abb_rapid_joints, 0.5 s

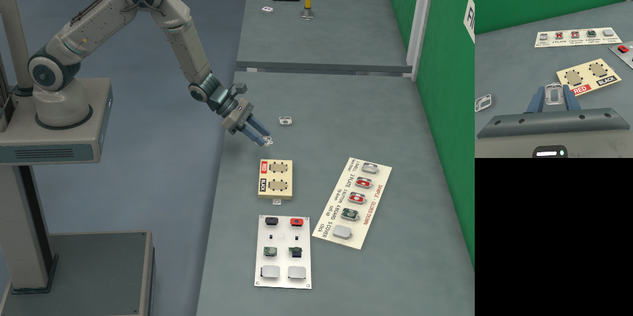R joints 18 44 18 123 -149 44 -23, 636 -85 71, 74 -30 -60, -38 -93 0, 36. Torso joints 525. Camera 493 -1566 1101, 4 80 -60, 100 -5 0
MoveAbsJ [17.7,43.6,17.8,122.7,-148.8,44.3,-22.8], vmax, fine, tool0;
g_MoveTo 36.3;
Set_torso [524.8];

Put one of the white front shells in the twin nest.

MoveAbsJ [39.8,49.8,32.5,117.8,-164.2,37.6,-36.0], vmax, fine, tool0;
g_MoveTo 32.5;
